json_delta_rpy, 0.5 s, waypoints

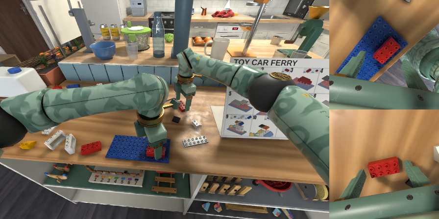R 680 -191 32, -1 0 -100, -98 -22 1, 81. L 455 -22 62, 0 1 -100, -97 -23 0, 77. Base. Head -11 42. Camera 213 -15 437, 73 -14 -68, -18 -98 0

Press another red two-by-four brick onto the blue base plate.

{"right": {"position": {"x": 0.2, "y": -0.1, "z": -10.4}, "rotation": {"roll": 0.0, "pitch": -0.1, "yaw": 0.0}}, "left": {"position": {"x": 0.7, "y": 0.0, "z": 0.3}}}
